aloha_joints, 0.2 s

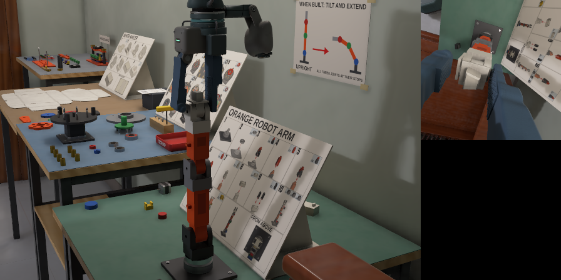R joints 20 50 75 0 55 70, 663 -232 351, 1 -1 -100, 100 1 1, 52. Torso joints 319. Base. Camera 212 -1135 567, 43 86 -27, 89 -45 0
[0.350, 0.864, 1.300, -0.006, 0.965, 1.217, 0.58, 0.319, 0.000, 0.000, 0.000]

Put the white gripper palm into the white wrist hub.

[0.348, 0.828, 1.276, -0.005, 1.027, 1.210, 0.58, 0.320, 0.000, 0.000, 0.000]
